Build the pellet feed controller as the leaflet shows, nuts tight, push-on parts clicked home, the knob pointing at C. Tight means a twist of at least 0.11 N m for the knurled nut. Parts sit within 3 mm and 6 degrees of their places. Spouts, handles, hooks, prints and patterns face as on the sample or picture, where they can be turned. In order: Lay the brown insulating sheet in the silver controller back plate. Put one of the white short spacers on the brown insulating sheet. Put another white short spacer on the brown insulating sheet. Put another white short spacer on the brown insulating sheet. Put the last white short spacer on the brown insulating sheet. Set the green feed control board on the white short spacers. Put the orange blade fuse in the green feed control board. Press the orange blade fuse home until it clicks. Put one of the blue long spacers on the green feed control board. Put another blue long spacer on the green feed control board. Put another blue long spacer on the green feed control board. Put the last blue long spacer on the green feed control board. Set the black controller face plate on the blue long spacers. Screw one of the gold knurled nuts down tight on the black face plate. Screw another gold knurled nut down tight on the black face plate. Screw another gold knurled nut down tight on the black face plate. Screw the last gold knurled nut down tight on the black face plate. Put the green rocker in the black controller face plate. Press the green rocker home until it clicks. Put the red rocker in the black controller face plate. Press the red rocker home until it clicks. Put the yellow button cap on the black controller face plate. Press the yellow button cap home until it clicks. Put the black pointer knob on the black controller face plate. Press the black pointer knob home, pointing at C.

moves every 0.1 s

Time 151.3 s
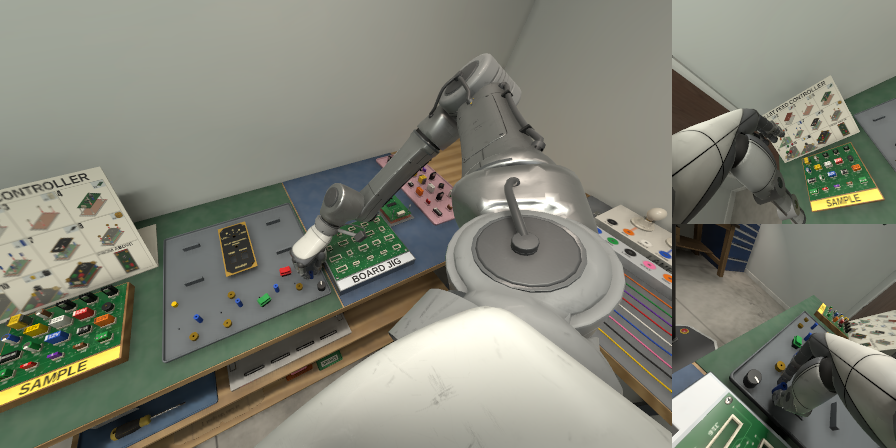C549 R483652336497600498418496443001t516538634i517561636m507548571r489545563e566544364 L351554274500600500563500423104t509510633i525388635m506387635r489387631e355552181 E461548

R501490500
R501483499
R501476500
R503467503500501500500
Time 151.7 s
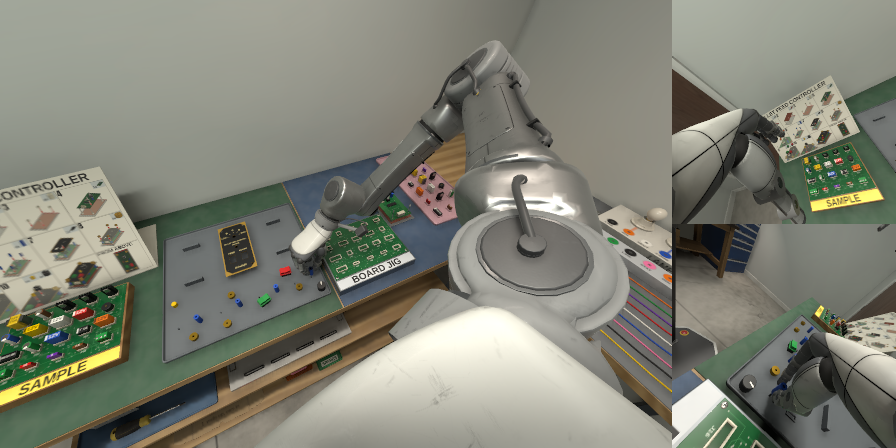C549 R483645336497600498418496443001t516537634i518561636m507549570r489545562e567538363 L351554274500600500563500423104t509510633i525388635m506387635r489387631e355552181 E461548

R506461510500503500500
R513469523500506500500
R520482535500509500500
R525493543499511500500
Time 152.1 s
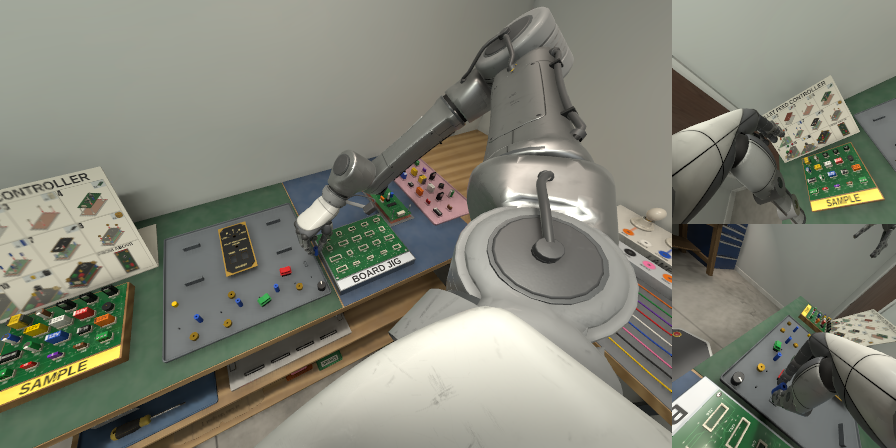C549 R488632346496600498413496450001t516537634i518561636m507549570r489545562e577529359 L351554274500600500563500423104t509510633i525388635m506387635r489387631e355552181 E461548

R525498545499511500500
R525500545500511500500
R525500544501512500500
R524500543501512500500
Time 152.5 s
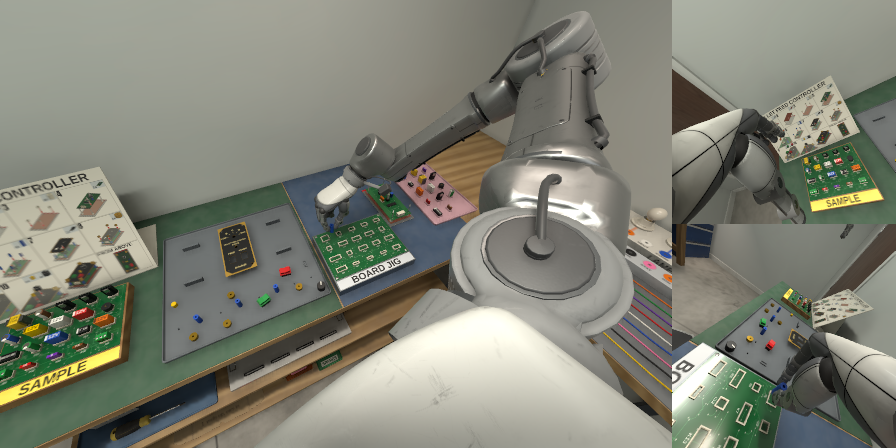C549 R499632365495600498406495466001t516537634i518561636m507549570r489545562e586530353 L351554274500600500563500423104t509510633i525388635m506387635r489387631e355552181 E461548

R524499544501511499500
R524499544501511499500
R525500544501512500500
R525500544500512500500
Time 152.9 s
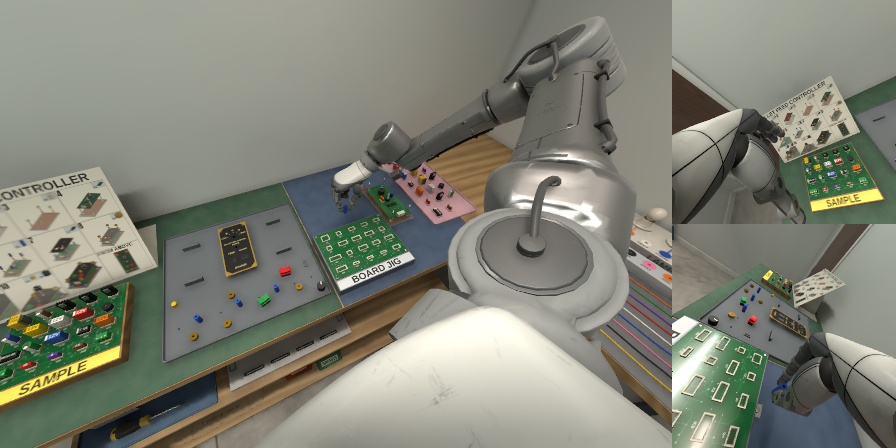C549 R509632385496600499402495482001t516537634i518561636m507549570r489545562e590531351 L351554274500600500563500423104t509510633i525388635m506387635r489387631e355552181 E461548

R525499543500511500500
R524499544501511500500
R524499544501512500500e493504505
R524500543501512499500
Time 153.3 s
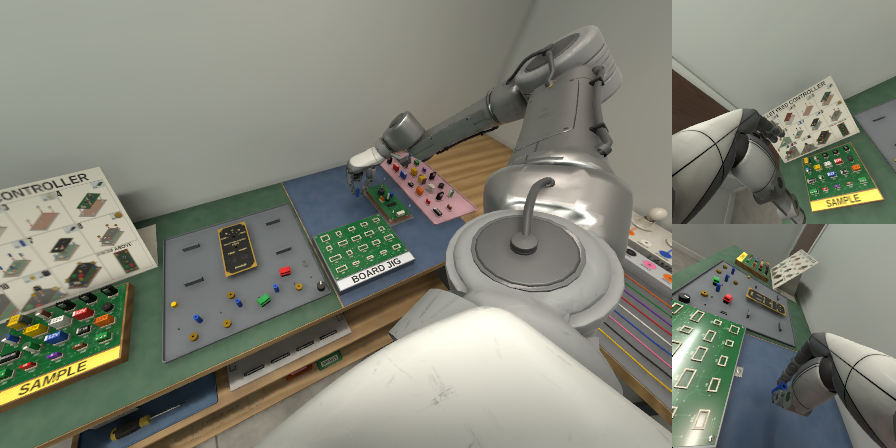C549 R520632404495600499400495499001t516537634i518561636m507549570r489545562e590533352 L351554274500600500563500423104t509510633i525388635m506387635r489387631e354552181 E461548

R523499543501511499500
R522499540501510499500
R519500534501509500500
R514505525501507500500
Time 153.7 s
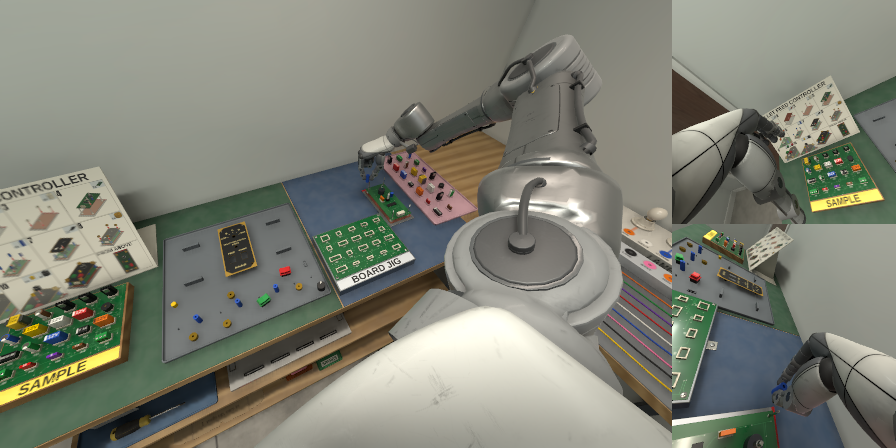C549 R529632422495600500401495514001t516537634i518561636m507549570r489545562e586537355 L351554274500600500563500423104t509510633i525388635m506387635r489387631e355552181 E461548

R510509516501505499500
R505507507501503499500
hold
hold
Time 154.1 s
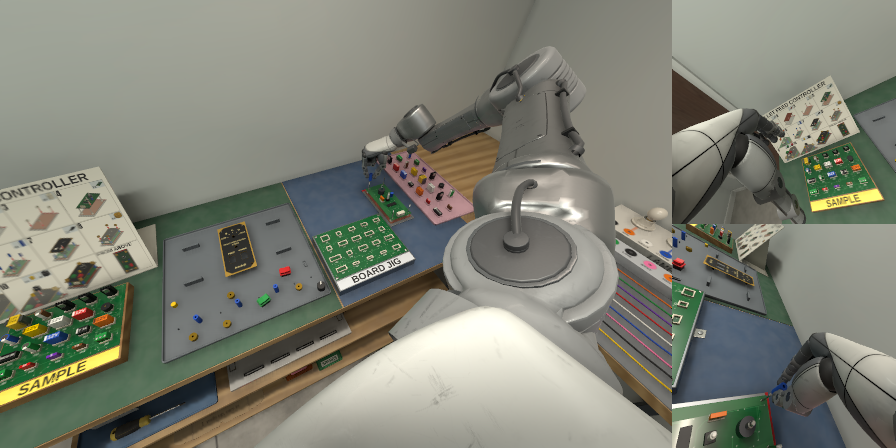C549 R532635426496600500402496519001t516537634i518561636m507549570r489545562e585540356 L351554274500600500563500423104t509510633i525388635m506387635r489387631e355552180 E461548

hold
hold
hold
R499498499
hold
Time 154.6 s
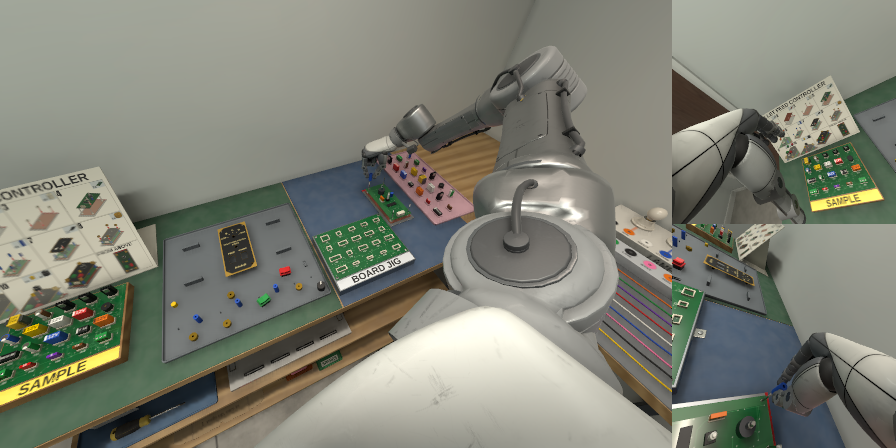C549 R532635426496600501402496519001t516537634i518561636m507549570r489545562e585540356 L351554274500600500563500423104t509510633i525388635m506387635r489387631e354552181 E461548

R499498498
hold
hold
R500502499
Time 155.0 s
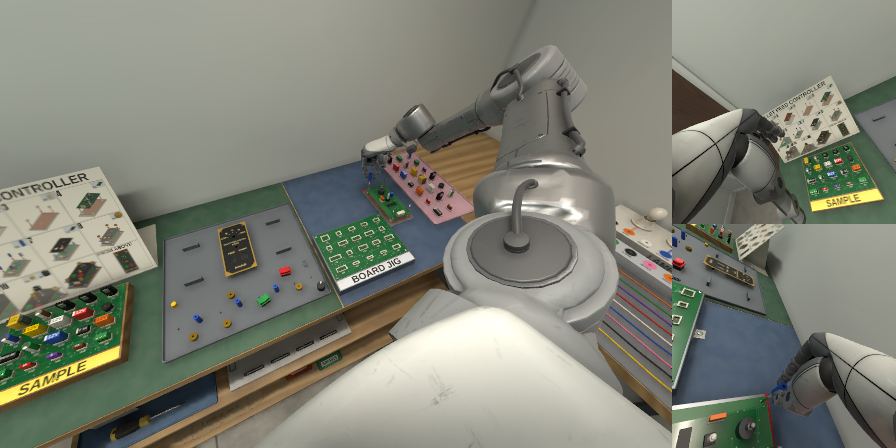C549 R531635426496600501402496519001t516537634i518561636m507549570r489545562e585540356 L351554274500600500563500423104t509510633i525388635m506387635r489387631e354552181 E461548

R500506499
R500506499
R501504499
R500502498
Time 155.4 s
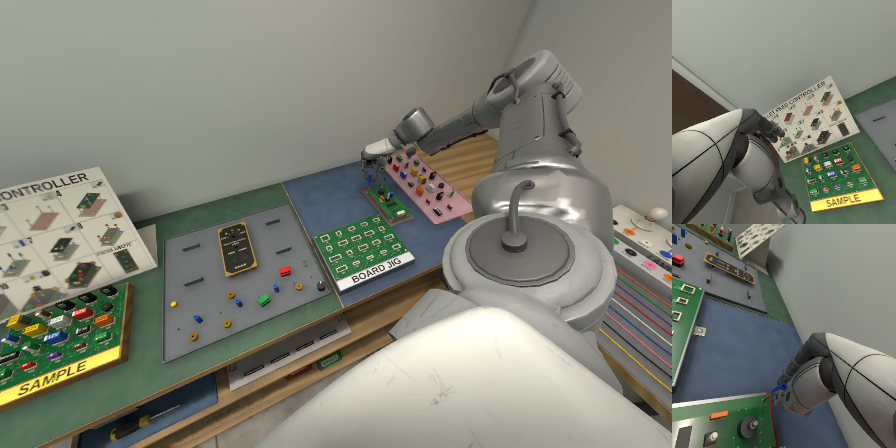C549 R532638426496600501402496519001t516537634i518561636m507549570r489545562e584541356 L351554274500600500563500423104t509510633i525388635m506387635r489387631e355552181 E461548

R500501498
R499500499
R498500499
R499501499
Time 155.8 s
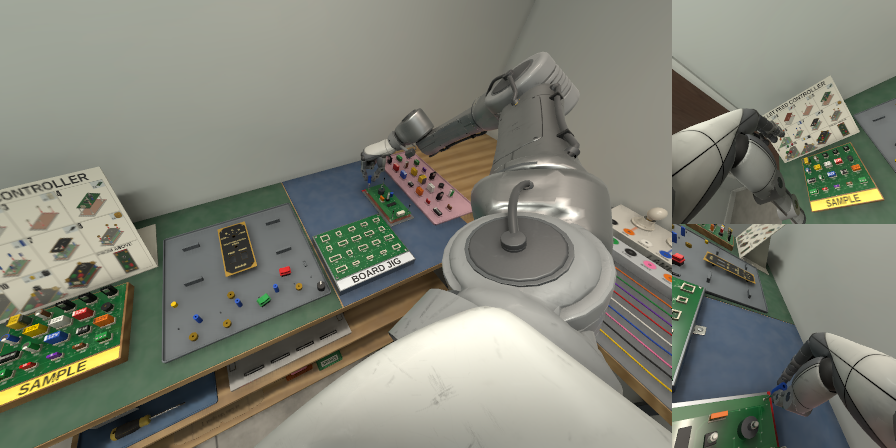C549 R531638427496600501402496519001t516537634i518561636m507549570r489545562e584542357 L351554274500600500563500423104t509510633i525388635m506387635r489387631e354552181 E461548

R500501498
hold
hold
hold
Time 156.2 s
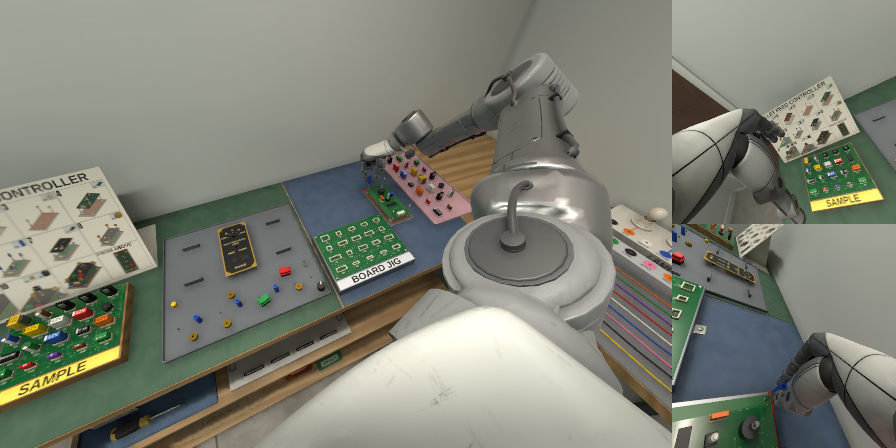C549 R531639426496600501402496519001t516537635i518561636m507549570r489545562e584542357 L351554274500600500563500423104t509510633i525388635m506387635r489387631e354552181 E461548

R500506499
R500512499
R500514499
R500512498
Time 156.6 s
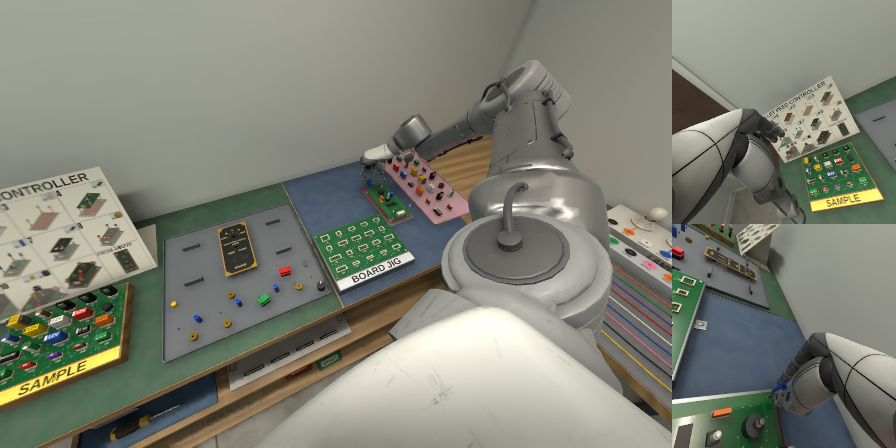C549 R531643427496600501402496519001t516537635i518561636m507549570r489545562e583545357 L351554274500600500563500423104t509510633i525388635m506387635r489387631e354552181 E461548

R500510498
R500507498
hold
R500500499
